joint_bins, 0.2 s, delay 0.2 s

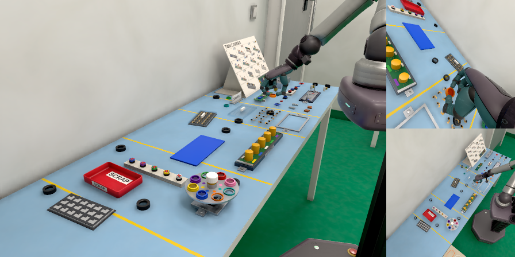R joints 105 51 51 122 3 9 -80, 337 -277 128, 4 0 -100, 100 8 4, 12, tips 18 28 107, 18 64 108, 7 45 63, -10 43 56, -22 42 51. Torso joints 759. Base. Camera 420 962 517, 18 -90 -41, -98 -19 0

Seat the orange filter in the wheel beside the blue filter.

105 128 132 134 121 132 126 0 128 128 128 128 128 128 128 128 128 128 128 128 128 128 128 128 128 128 128
